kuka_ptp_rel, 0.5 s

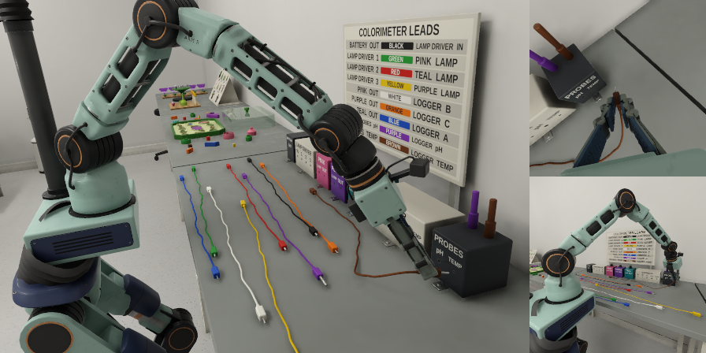R joints 44 43 1 85 19 23 -32, 575 -452 869, 46 -23 -86, -44 -90 0, 13. Torso joints 282. Base. Camera 160 -967 1266, 25 91 -33, 95 -29 -7

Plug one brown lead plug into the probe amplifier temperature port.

PTP_REL {A1 8.98, A2 3.21, A3 11.34, A4 -3.22, A5 -1.24, A6 5.50, A7 -17.91}
GRIP(0.0)
